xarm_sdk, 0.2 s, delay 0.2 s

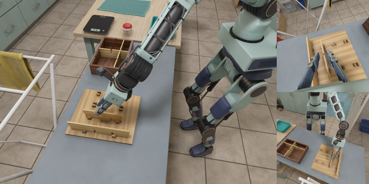R 722 212 100, 50 -17 -85, -32 -95 0, 30. Base. Camera 663 674 720, -13 -64 -76, -98 17 2
arm.set_servo_cartesian([722.0, 212.0, 99.8, 179.8, -31.8, -18.5])
arm.set_gripper_position(185)
base.move(0.0, 0.0, 0.0)

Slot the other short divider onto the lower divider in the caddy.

arm.set_servo_cartesian([722.3, 211.2, 94.9, 179.8, -31.8, -18.5])
